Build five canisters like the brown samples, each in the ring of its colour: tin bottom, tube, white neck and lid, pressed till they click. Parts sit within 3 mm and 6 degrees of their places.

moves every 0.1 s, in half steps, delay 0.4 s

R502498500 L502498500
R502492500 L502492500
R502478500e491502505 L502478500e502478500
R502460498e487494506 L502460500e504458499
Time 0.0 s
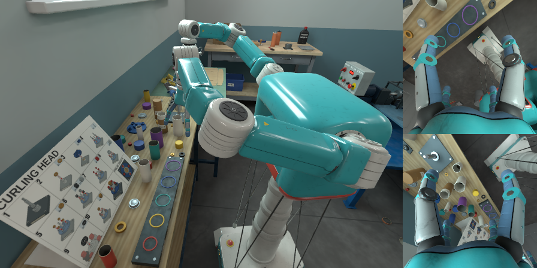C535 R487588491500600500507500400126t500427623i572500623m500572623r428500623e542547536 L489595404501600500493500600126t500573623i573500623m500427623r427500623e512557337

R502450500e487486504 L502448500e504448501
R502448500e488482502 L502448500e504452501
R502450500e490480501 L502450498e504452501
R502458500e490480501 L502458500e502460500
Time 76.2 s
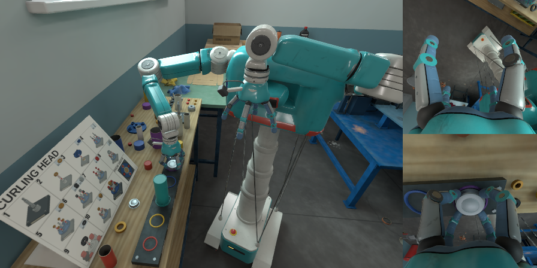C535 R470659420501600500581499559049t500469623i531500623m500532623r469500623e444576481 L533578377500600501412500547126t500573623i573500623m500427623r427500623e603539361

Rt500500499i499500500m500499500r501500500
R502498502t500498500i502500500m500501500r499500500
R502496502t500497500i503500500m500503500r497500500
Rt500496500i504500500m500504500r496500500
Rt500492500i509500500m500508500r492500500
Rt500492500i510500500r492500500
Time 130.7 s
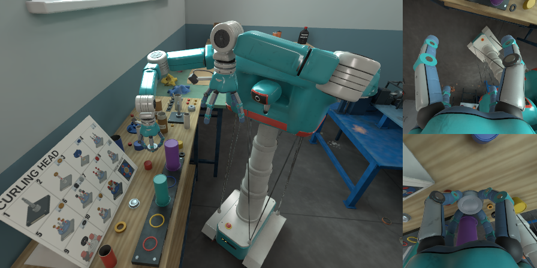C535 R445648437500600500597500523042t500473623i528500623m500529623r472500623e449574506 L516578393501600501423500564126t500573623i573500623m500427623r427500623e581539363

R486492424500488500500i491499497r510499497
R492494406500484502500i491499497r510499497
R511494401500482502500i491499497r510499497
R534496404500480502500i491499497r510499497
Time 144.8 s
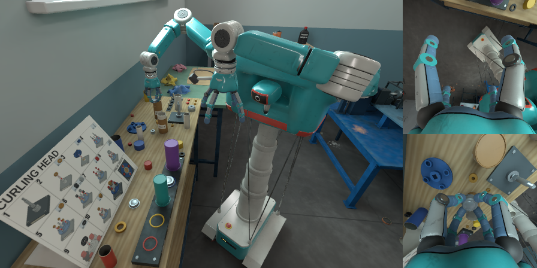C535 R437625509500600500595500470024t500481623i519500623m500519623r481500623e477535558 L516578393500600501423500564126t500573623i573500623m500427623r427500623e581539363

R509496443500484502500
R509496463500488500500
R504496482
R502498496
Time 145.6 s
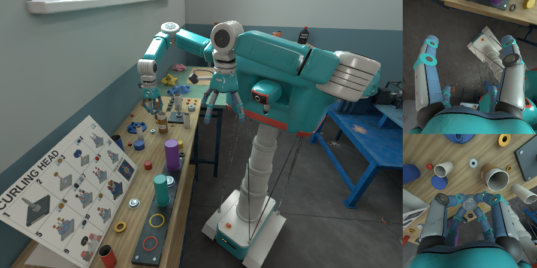C535 R441625479500600500600500500024t500481623i519500623m500519623r481500623e461548545 L516578393500600501423500564126t500573623i573500623m500427623r427500623e581539363

B501500503
B505500511
R500498500 B510500525
R499498496 B514501540
R499498494i491499497r510499496 L501500496 B518502552
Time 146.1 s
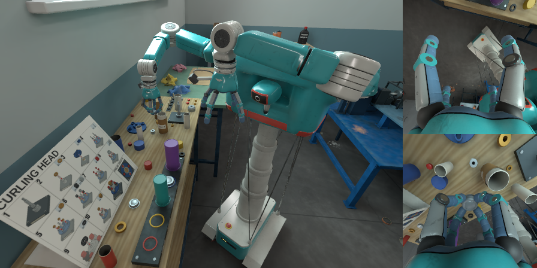C535 R442625479500600500600500499025t500481623i519500623m500519623r481500623e461548545 L516578393501600501423500564126t500573623i573500623m500427623r427500623e581539363

Ri491499497r510499496 B522503560
R500498498i491499496r510499496 L502498498 B525505563
Ri491499496r510499496 B527506564
Ri491499496r510499496 B529508561
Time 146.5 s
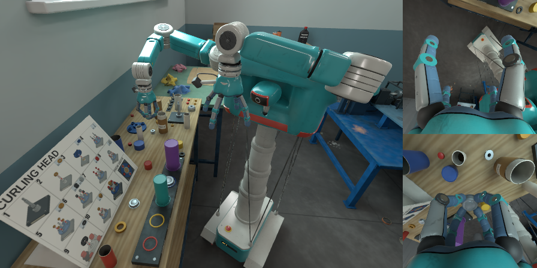C535 R438625463500600500600500508025t500481623i519500623m500519623r481500623e454548534 L519578384500600501418500558126t500573623i573500623m500427623r427500623e584539360

Ri491499496r510499496 L500498498 B530510556
Ri491499496r510499496 B529512553
Ri491499496r510499496 B526513549
R502498500i491498496r510498496 B523515542
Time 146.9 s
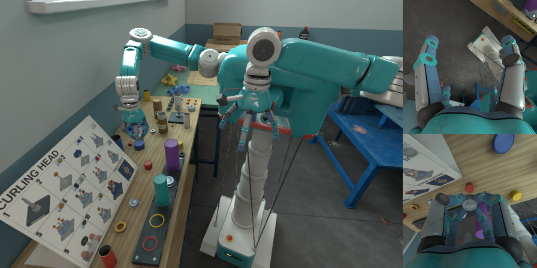C535 R435625420500600500595500531025t500481623i519500623m500519623r481500623e435548494 L533578362500600501407500537126t500573623i573500623m500427623r427500623e602539355

Ri491498496r510498496 B519518532
Ri491498496r510498496 B515519522
R499498504i491498496r510498496 B511521511
R499496506i491498496r510498496 L499496506 B506523499
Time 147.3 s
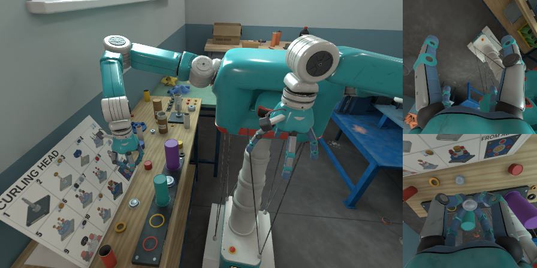C535 R440625378500600500586500551025t500481623i519500623m500519623r481500623e424548449 L548578342500600501401500516126t500573623i573500623m500427623r427500623e617539350

Ri491498496r510498496
Ri491498496r510498496 L497494512
Ri491498496r510498496
Ri491498496r510498496
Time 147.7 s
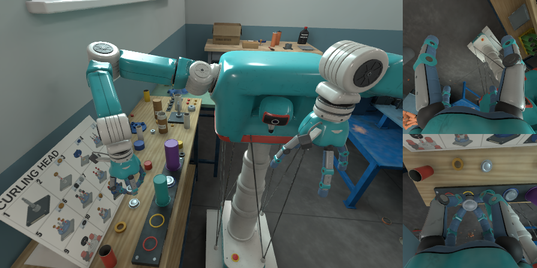C535 R446625357500600500580500560025t500481623i519500623m500519623r481500623e422548421 L557578333500600501400500505126t500573623i573500623m500427623r427500623e627539349

Ri491498496r510498496
Ri491498496r510498496
Ri491498496r510498496
Ri491498496r510498496
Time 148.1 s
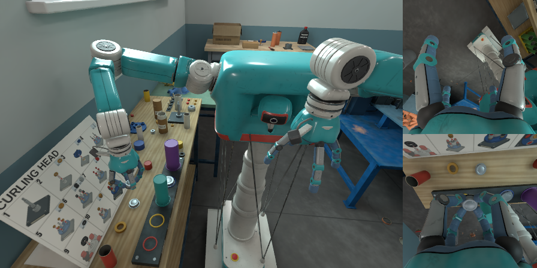C535 R444625362500600500582500557025t500481623i519500623m500519623r481500623e422548426 L554578335500600501400500508126t500573623i573500623m500427623r427500623e624539347

Ri491498496r510498496
Ri491498496r510498496
R502498498i491498496r510498496 B500500500
R509496491500496500500i491498496r510498496
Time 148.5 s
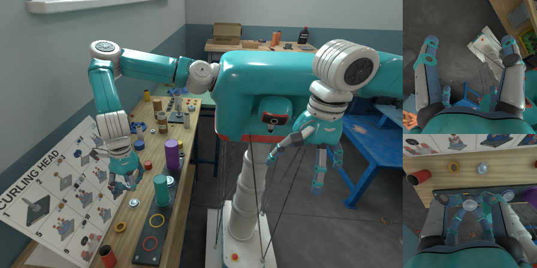C535 R445625361500600500581500558025t500481623i519500623m500519623r481500623e422548425 L555578335500600501400500508126t500573623i573500623m500427623r427500623e625539348

R517496480500494500500i491498496r510498496
R525496465500492500500i491498496r510498496
R532498452500488500500i491498496r510498496 L498498500
R542500441500484500500i491498496r510498496
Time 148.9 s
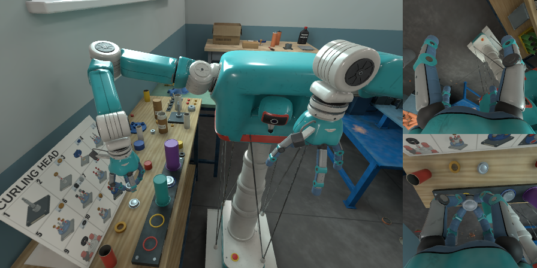C535 R445625360500600500581500558025t500481623i519500623m500519623r481500623e422548425 L555578334500600501400500507126t500573623i573500623m500427623r427500623e625539348

R549504434500482500500i491498496r510498496
R547520435500482502500i491498496r510498496
R542542443498486502500i491498496r510498496
R530562457498490500500i491498496r510498495
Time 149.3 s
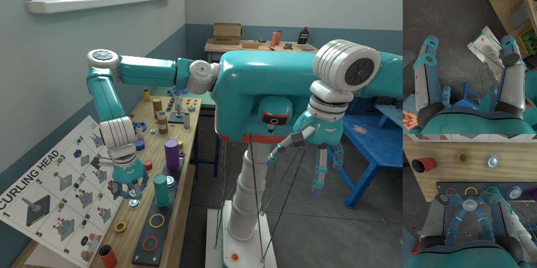C535 R450625352500600500577500563025t500481623i519500623m500519623r481500623e422553417 L555578334500600501400500507126t500573623i573500623m500427623r427500623e625539348

R520572472500492500500i491498496r510498495
R512570485i491498496r510498496
R507560493498498500500i491498496r510498496
R502546498i491498496r510498496
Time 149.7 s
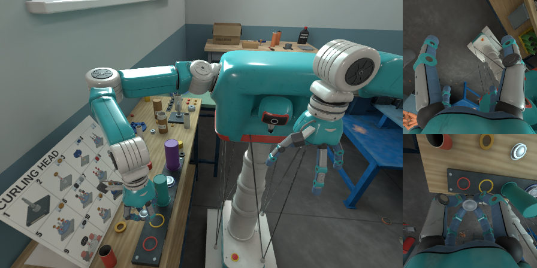C535 R459630338500600500569500572025t500481623i519500623m500519623r481500623e427562401 L555578334500600501400500507126t500573623i573500623m500427623r427500623e625539348

R502532502i491498496r510498496
R500520502i491498496r510498496
R500512500500500500500i491498496r510498496
R502504500i491498496r510498496
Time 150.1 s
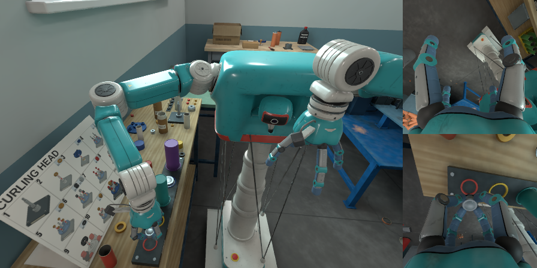C535 R462647334500600500566500575025t500481623i519500623m500519623r481500623e430571394 L555578334500600501400500507126t500573623i573500623m500427623r427500623e625539348

R502500502i491498496r510498496
Ri491498496r510498496
Ri491498496r510498496
Ri491498496r510498496
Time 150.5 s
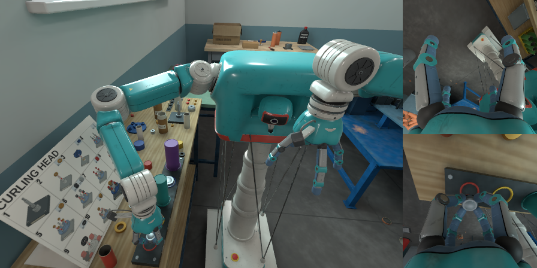C535 R462651334500600500566500575025t500481623i519500623m500519623r481500623e431574394 L555578334500600501400500507126t500573623i573500623m500427623r427500623e625539348

Ri491498496r510498496
R498500500i491498496r510498496
R494508499i491498496r510498496 L502498502
R490516499i491498496r510498496
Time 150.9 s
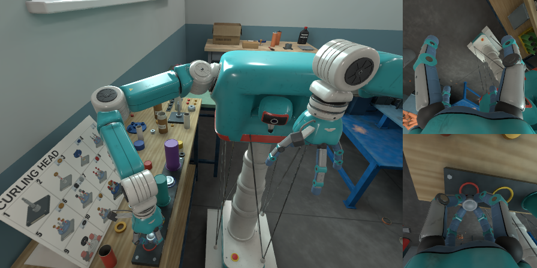C535 R462652334500600500566500575025t500481623i519500623m500519623r481500623e431574394 L555578334500600501400500507126t500573623i573500623m500427623r427500623e625539348

R490520499i491498496r510498496
R496520501i491498496r510498496
R500516502i491498496r510498496
R500510500500498500500i491498496r510498496
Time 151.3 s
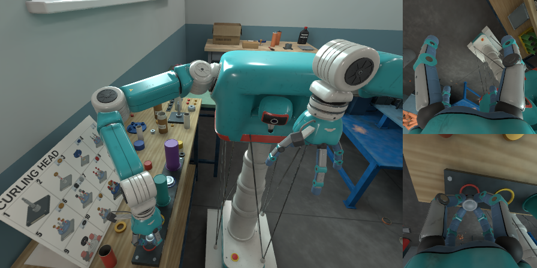C535 R462652334500600500566500575025t500481623i519500623m500519623r481500623e431575394 L555578334500600501400500508126t500573623i573500623m500427623r427500623e625539348

R500506502500494500500i491498496r510498496
R500502502500490500500i491498496r510498496
R500500502500486500500i491498496r510498496
R502500502500484500500i491497496r510498496
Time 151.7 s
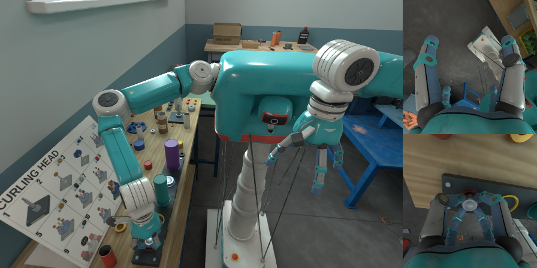C535 R461657333500600500566500575025t500481623i519500623m500519623r481500623e431577394 L555578334500600501400500507126t500573623i573500623m500427623r427500623e625539348

R502498502498486500500i491497496r510497496
R500498502498488500500i491497496r510497496e501492496
Ri491497496r510497496
R500496500i491497496r510497496
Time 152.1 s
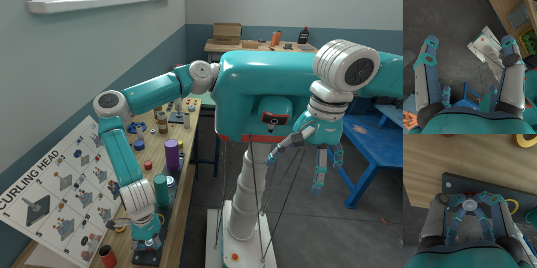C535 R460658333500600501559499580025t500481623i519500623m500519623r481500623e432578393 L555578334500600501400500507126t500573623i573500623m500427623r427500623e625539348

Ri491497496r510497496
Ri491497496r510497496
Rt500504498i493498497m500494497r507498497
Rt500501499i498499499m500498499r502499499
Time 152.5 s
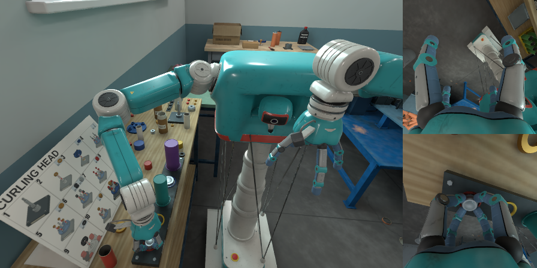C535 R461659333500600500554500584025t500481623i519500623m500519623r481500623e432577393 L555578334500600501400500507126t500573623i573500623m500427623r427500623e625539348

R500498500t500499500i501500500m500501500r499500500
Rt500498500i502500500m500502500r498500500
R500496502t500496500i503500500m500503500r497500500
Rt500495500i505500500m500505500r495500500
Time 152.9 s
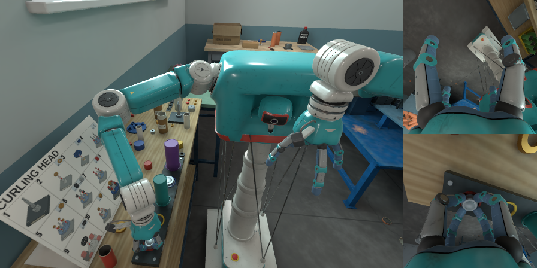C535 R461659333500600500554500584025t500481623i519500623m500519623r481500623e432577393 L555578334500600501400500507126t500573623i573500623m500427623r427500623e625539348

Rt500491500i510500500m500509500r491500500
Rm500508500r492500500
Rr494500500
Rm500503500
